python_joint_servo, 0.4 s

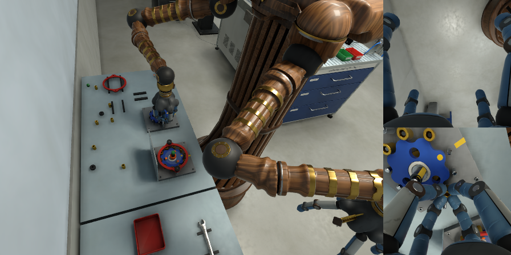R joints 45 73 -115 132 61 -84 1, 432 -104 905, 0 0 -100, -1 100 0, 9, tips 0 -15 178, 15 0 178, 0 14 179, -14 0 178. L joints 16 75 82 126 -82 -106 -20, 211 687 1110, 0 0 -100, 50 -87 0, 195, tips 0 110 179, 110 0 179, 0 -110 179, -110 0 179. Torso joints 423. Base. Camera 744 600 1763, -37 -53 -77, -87 48 9
right.servo_j([0.790, 1.267, -2.000, 2.295, 1.058, -1.474, 0.014])
right.gripper.move(0.009)
right.move_thumb(0.000, -0.015, 0.178)
right.move_index(0.015, 0.000, 0.178)
right.move_middle(0.000, 0.014, 0.179)
right.move_ring(-0.014, 0.000, 0.178)
left.servo_j([0.275, 1.302, 1.425, 2.208, -1.431, -1.847, -0.352])
left.gripper.move(0.195)
left.move_thumb(0.000, 0.110, 0.179)
left.move_index(0.110, 0.000, 0.179)
left.move_middle(0.000, -0.110, 0.179)
left.move_ring(-0.110, 0.000, 0.179)
torso.move(0.423)
base.move(0.000, 0.000, 0.000)

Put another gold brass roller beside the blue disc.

right.servo_j([0.791, 1.263, -2.006, 2.290, 1.052, -1.470, 0.012])
right.gripper.move(0.014)
right.move_thumb(0.000, -0.018, 0.178)
right.move_index(0.017, 0.000, 0.178)
right.move_middle(0.000, 0.017, 0.178)
right.move_ring(-0.017, 0.000, 0.178)
